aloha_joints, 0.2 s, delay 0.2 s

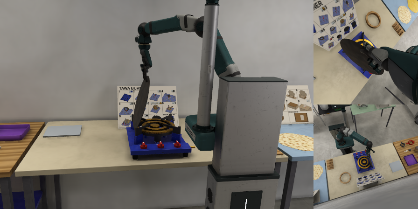R joints -45 23 76 80 132, 445 406 1236, -3 61 -79, 5 -79 -61, 0, tips 64 96 79, 23 48 58, 5 46 55. Torso joints 708. Base. Camera -1070 516 1464, 96 -14 -26, -14 -99 3
[-0.784, 0.398, 1.332, 1.401, 2.297, 0.00, 0.064, 0.096, 0.079, 0.023, 0.048, 0.058, 0.005, 0.046, 0.055, 0.708, 0.000, 0.000, 0.000]

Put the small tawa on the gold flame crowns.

[-0.699, 0.282, 1.528, 1.317, 2.214, 0.00, 0.064, 0.096, 0.080, 0.023, 0.050, 0.056, 0.005, 0.048, 0.052, 0.709, 0.000, 0.000, 0.000]
